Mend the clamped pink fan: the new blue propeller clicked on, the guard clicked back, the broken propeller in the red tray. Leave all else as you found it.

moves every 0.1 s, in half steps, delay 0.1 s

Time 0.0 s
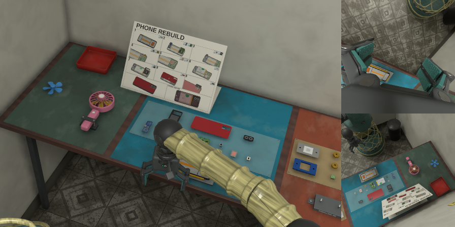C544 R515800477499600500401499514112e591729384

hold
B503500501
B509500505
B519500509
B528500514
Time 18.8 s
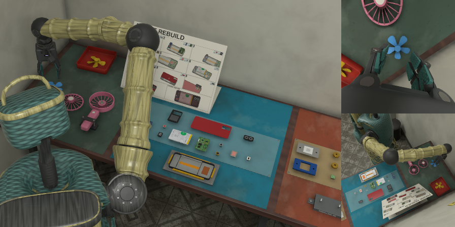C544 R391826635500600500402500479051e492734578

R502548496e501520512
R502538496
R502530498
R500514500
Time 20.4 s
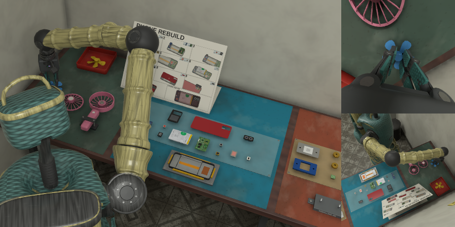C544 R392837634500600500402500479018e491738581

R509414495e520472478
R530416487e537466472
R557436474e562466467
R579462462e580472466
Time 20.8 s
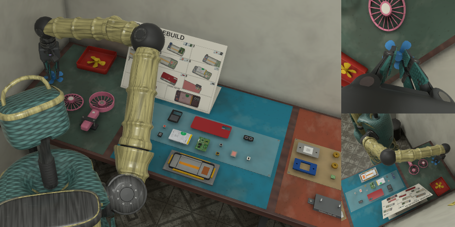C544 R397821632500600500402500479018e496731576

R591484460e590482468
R593498458e592488466
R593502458e592494464
R593500456e593498462
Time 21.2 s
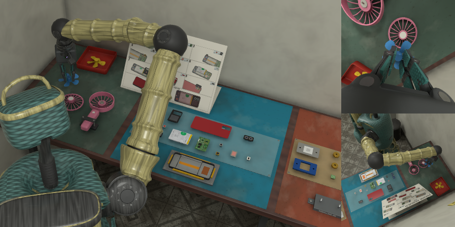C544 R416817623500600500402500479018e515727568

R595500456e593500460
R595502458e591504458
R593504458e589510455
R583512463e579516460
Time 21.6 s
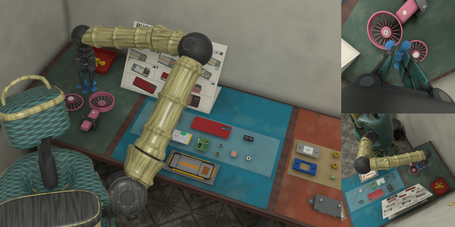C544 R436817614500600500402500479018e536727559

R566526469e561520472
R544536481
R521534492
R506524497
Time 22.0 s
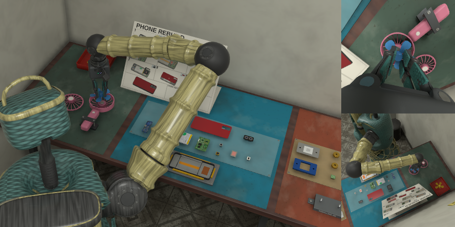C544 R449823608500600500402500479018e550730553

hold
hold
hold
hold
R498510500
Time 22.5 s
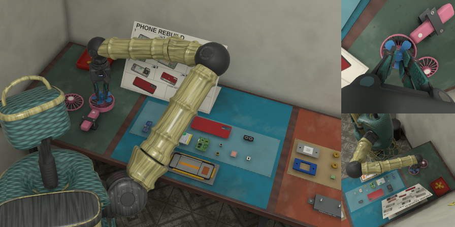C544 R449825608500600500402500479018e550731553

R498522502
R498528502
R498526500
R500524498e501512512
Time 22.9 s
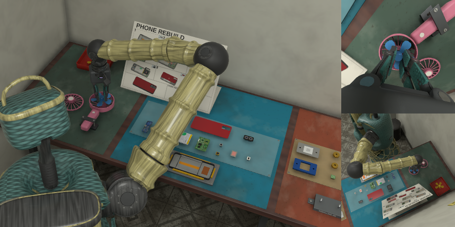C544 R449829608500600500402500479018e549732554

R500526500
R500528500
R498534500
R500536500
